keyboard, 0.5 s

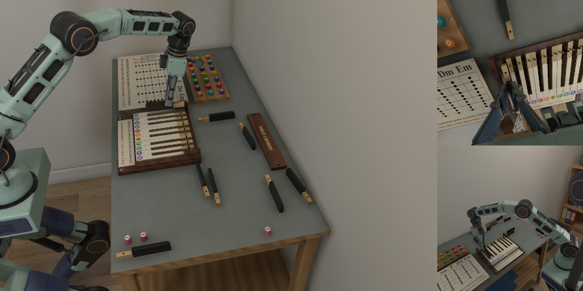R -188 744 1107, -24 97 -5, 21 0 -98, 10. Base. Camera 839, -1 66 75, 100 1 0

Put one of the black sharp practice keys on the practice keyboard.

> d2 f9 x10
